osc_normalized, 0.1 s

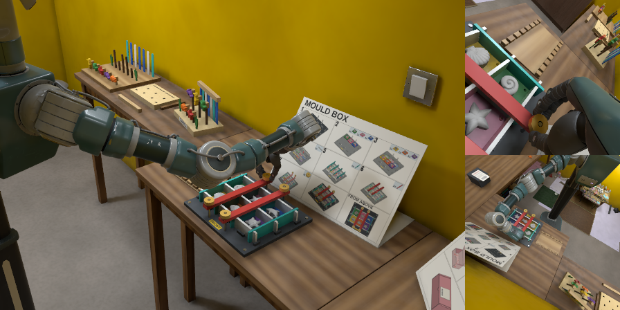R 592 -362 75, 0 -1 -100, 10 99 -1, 20, tips 16 30 124, 24 63 125, 8 65 125, -10 40 59, -21 40 54. Base. Camera -448 -974 833, 70 50 -50, 59 -81 2

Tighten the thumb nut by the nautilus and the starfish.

[0.000, 0.000, 0.000, 0.001, 0.001, -0.049, 0.90, 0.000, 0.000, 0.000, 0.000, 0.000, 0.000, 0.000, 0.000, 0.000, 0.000, 0.000, 0.000, 0.000, 0.000, 0.000, 0.000, 0.000, 0.000]
